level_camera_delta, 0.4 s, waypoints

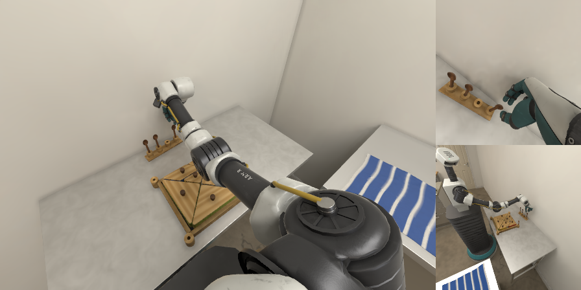R -210 519 653, 1 100 -1, -70 1 72, 20, tips 15 30 125, 23 64 126, 7 64 126, -10 41 66, -21 39 60. Base. Head -40 46. Camera 1530, 0 72 69, 100 0 0

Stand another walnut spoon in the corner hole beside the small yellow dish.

R493517507502500501500t500500500m500500500r500500500l499500499 B500500500
